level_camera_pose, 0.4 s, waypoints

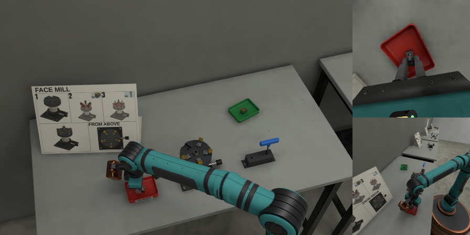R -173 1466 821, 0 100 0, -4 0 -100, 18. Camera 2374, -1 78 62, 100 2 0
R457867455500600500496500400018

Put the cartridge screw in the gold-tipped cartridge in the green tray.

R457867455500600500496500400030
